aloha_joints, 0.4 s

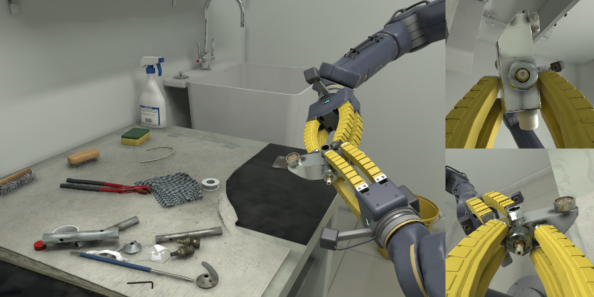R joints 62 48 -93 116 141 -33 147, 416 -22 220, -16 92 -35, 82 -7 -57, 27. L joints -2 33 -51 123 65 13 61, 395 -2 213, 64 -74 21, 19 42 89, 38. Camera 311 674 493, 39 -85 -36, -91 -42 1
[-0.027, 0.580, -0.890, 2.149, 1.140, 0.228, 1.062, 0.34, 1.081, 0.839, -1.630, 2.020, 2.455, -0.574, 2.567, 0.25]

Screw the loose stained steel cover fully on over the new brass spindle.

[-0.024, 0.581, -0.894, 2.149, 1.135, 0.233, 1.062, 0.25, 0.978, 0.834, -1.487, 2.023, 2.327, -0.658, 2.198, 0.24]
